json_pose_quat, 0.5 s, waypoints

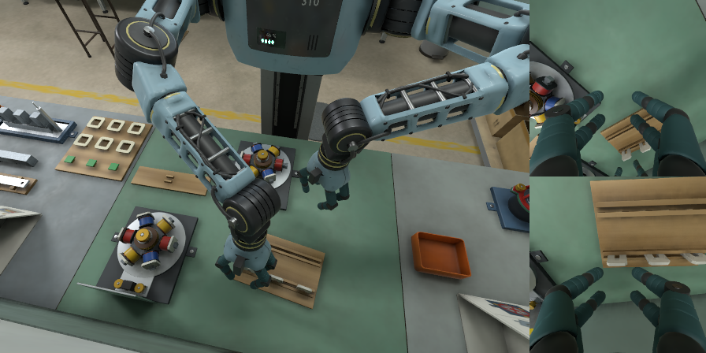R 592 -9 73, 24 -5 -97, 17 99 -1, 36, tips 19 -26 131, 19 26 131, -19 26 131, -19 -26 131. L 397 125 116, 0 0 -100, 70 72 0, 36, tips 18 26 131, 19 -26 131, -19 -26 131, -19 26 131. Base. Camera 704 50 647, -52 -9 -85, -18 98 0
{"right": {"position": [0.592, -0.009, 0.073], "rotation": [0.122, 0.085, 0.989, -0.014], "gripper": 0.036, "thumb": [0.019, -0.026, 0.131], "index": [0.019, 0.026, 0.131], "middle": [-0.019, 0.026, 0.131], "ring": [-0.019, -0.026, 0.131]}, "left": {"position": [0.397, 0.125, 0.116], "rotation": [0.001, 0.375, 0.927, -0.002], "gripper": 0.036, "thumb": [0.018, 0.026, 0.131], "index": [0.019, -0.026, 0.131], "middle": [-0.019, -0.026, 0.131], "ring": [-0.019, 0.026, 0.131]}, "base": [0.000, 0.000, 0.000]}

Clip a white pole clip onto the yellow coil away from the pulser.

{"right": {"position": [0.593, -0.010, 0.047], "rotation": [0.125, 0.081, 0.989, -0.009], "index": [0.019, 0.027, 0.130], "middle": [-0.019, 0.025, 0.131]}, "left": {"thumb": [0.018, 0.027, 0.131], "middle": [-0.019, -0.025, 0.131]}}
